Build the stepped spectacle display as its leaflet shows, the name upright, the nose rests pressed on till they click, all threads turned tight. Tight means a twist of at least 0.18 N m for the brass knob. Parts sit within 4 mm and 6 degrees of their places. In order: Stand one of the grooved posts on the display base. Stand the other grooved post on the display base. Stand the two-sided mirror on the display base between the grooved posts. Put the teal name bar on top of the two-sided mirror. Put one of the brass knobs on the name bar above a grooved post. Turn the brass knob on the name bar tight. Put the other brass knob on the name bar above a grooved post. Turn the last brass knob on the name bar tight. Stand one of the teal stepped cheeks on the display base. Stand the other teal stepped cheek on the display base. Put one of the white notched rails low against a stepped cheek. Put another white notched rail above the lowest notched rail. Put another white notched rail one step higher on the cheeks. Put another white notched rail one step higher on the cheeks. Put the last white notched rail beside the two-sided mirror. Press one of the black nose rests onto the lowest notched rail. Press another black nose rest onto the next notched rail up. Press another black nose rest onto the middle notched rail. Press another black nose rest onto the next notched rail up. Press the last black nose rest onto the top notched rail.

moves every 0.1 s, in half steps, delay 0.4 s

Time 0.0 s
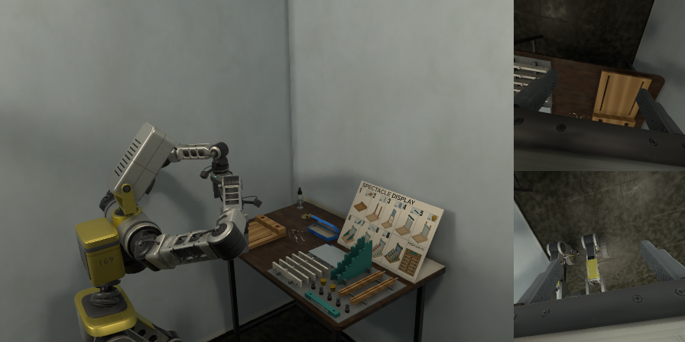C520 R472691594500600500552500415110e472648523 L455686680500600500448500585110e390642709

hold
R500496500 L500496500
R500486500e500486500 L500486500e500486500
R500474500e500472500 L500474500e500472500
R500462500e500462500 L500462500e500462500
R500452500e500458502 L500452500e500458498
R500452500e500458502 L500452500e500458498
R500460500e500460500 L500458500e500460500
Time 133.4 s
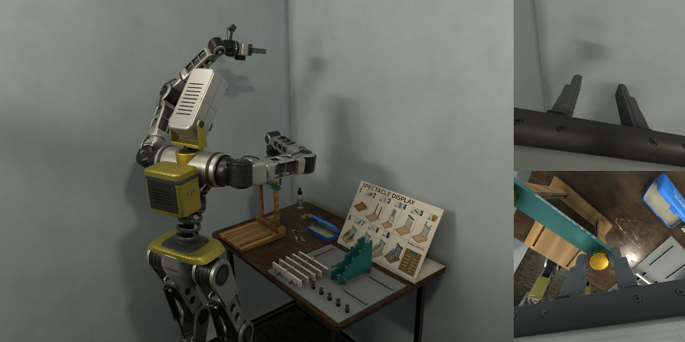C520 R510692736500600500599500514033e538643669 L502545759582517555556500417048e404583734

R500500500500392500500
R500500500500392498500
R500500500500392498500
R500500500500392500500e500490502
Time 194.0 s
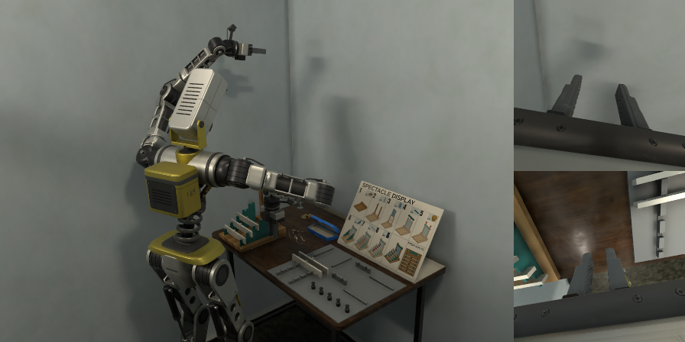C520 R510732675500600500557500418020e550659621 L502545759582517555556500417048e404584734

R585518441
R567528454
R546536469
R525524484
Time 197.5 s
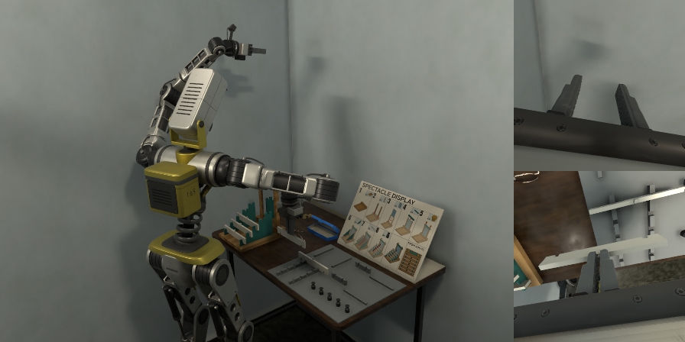C520 R518721674500600500556499417005e550651611 L502545759582517555556500417048e404583734

R435488584
R439490588
R443490590
R449490593
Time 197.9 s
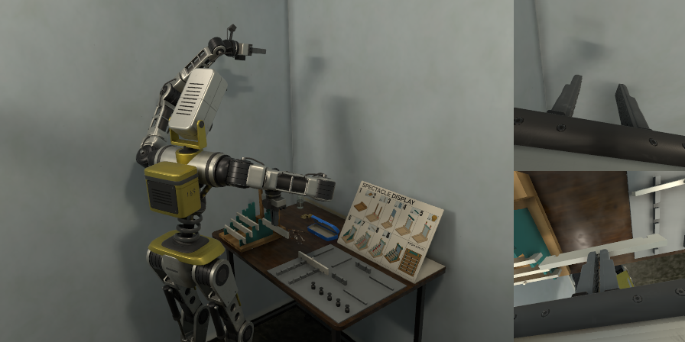C520 R501718694501600499556499417005e549659637 L502545759582517555556500417048e404584734

R456490597e451494587
R462488600
R470492598
R479510577
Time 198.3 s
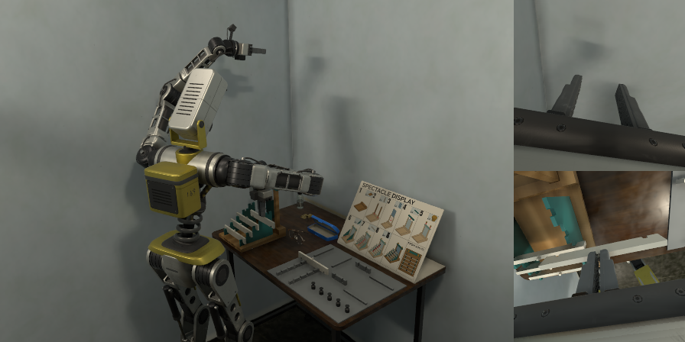C520 R491717712501600499556499417005e540662660 L502545759582517555556500417048e404583734

R485526553
R494520526
R500508508
R502502500502500500500
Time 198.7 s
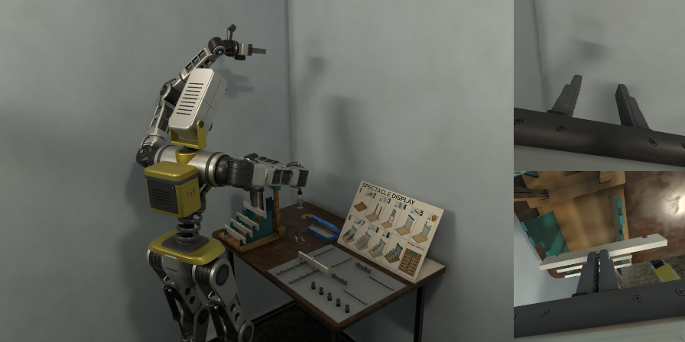C520 R484716732500600499556499417005e528660676 L502545759582517555556500417048e404583734

hold
hold
R500502500
R500504500
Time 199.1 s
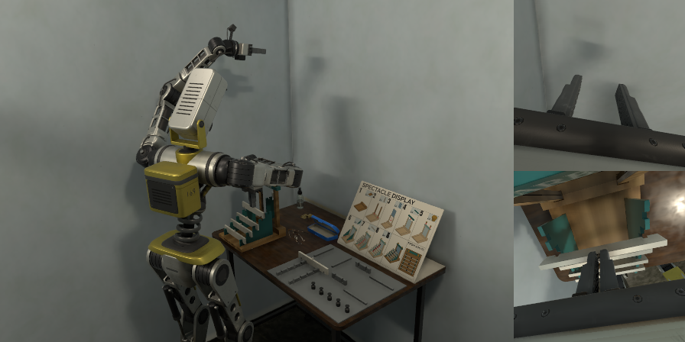C520 R483719736500600500556500417005e525661678 L502545759582517555556500417048e404583734

R500506500
R500506500498500502500
R500508500
R500508500
R500508500
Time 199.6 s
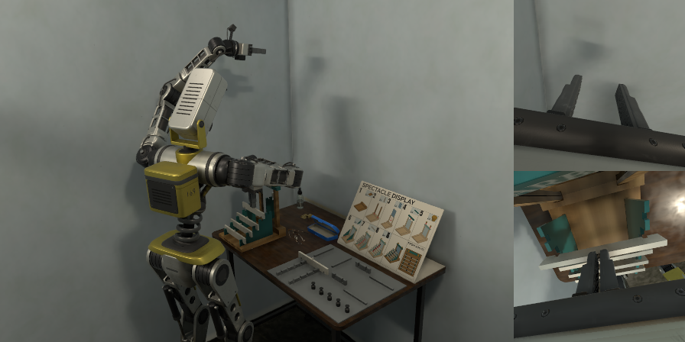C520 R483719736500600500556500417005e525662677 L502545759582517555556500417048e404583734

R500510500
R500510500
R500510500
R500510500
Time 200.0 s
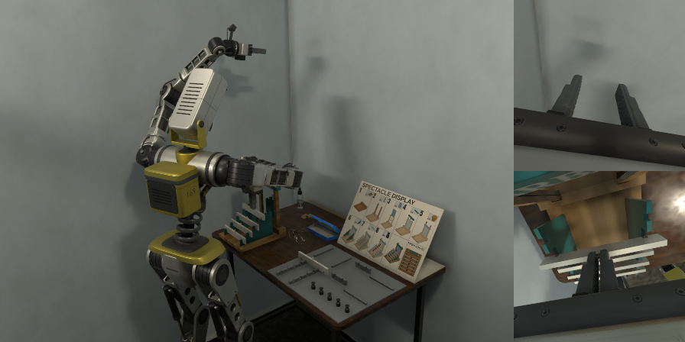C520 R483721736499600499556500417005e525663677 L502545759582517555556500417048e404583734

R500510500
R502510500
R502508500
R500504500
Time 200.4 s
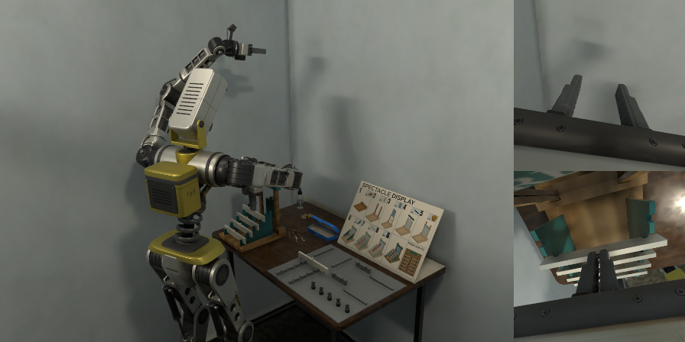C520 R483723736499600500556500417005e525664677 L502545759582517555556500417048e404583734

hold
hold
R500500500
hold
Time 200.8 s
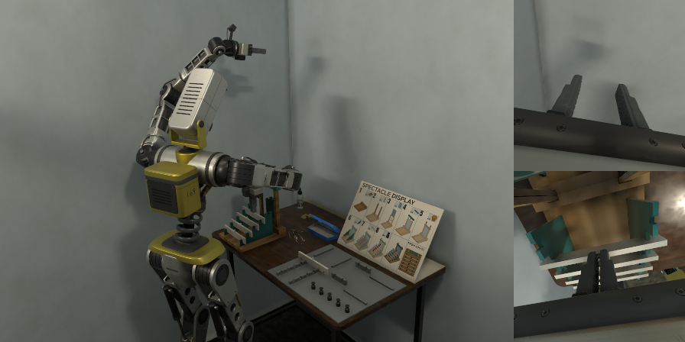C520 R483725736500600500556500417005e524665677 L502545759582517555556500417048e404583734

hold
hold
R500500500500500500515
hold
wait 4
